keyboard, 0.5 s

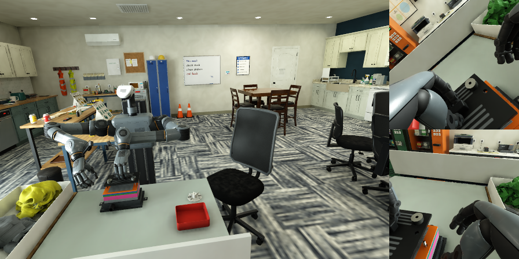R -555 539 955, 53 85 7, 1 7 -100, 45, tips 17 16 123, 26 77 125, 6 77 125, -15 78 121. L -410 529 975, 1 100 -1, -10 1 99, 11, tips 17 -32 124, 25 -60 125, 6 -59 124, -13 -57 121. Base. Camera 1491, -1 28 96, 100 4 0

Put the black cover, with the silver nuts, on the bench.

L> d95 r1 x11
